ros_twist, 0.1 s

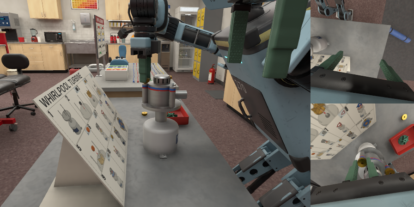R 462 60 248, -1 1 -100, -27 -96 -1, 26. L 295 417 348, 0 0 -100, 0 100 0, 110. Base. Camera 408 682 375, 3 -95 -32, -100 -4 1

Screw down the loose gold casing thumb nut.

right_twist: {linear: {x: 0.000, y: 0.000, z: 0.000}, angular: {x: -0.03, y: 0.00, z: -1.98}}
right_gripper: {position: 0.016}
left_twist: {linear: {x: 0.000, y: 0.000, z: 0.000}, angular: {x: 0.00, y: 0.00, z: 0.00}}
left_gripper: {position: 0.110}
cmd_vel: {linear: {x: 0.000, y: 0.000}, angular: {z: 0.00}}
